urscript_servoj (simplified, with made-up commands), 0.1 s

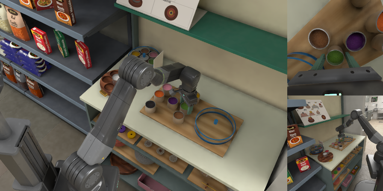R joints -56 55 62 0 63 26, 460 482 48, 0 0 -100, -50 87 0, 66. Torso joints 471. Base. Camera 361 -458 1200, -8 65 -75, 99 12 0
servoj([-0.9816, 0.9555, 1.0861, 0.0012, 1.0962, 0.4554])
rq_move(101)
set_torso([0.471])
set_base([0.000, 0.000, 0.0000])

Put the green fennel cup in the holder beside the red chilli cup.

rq_move(138)
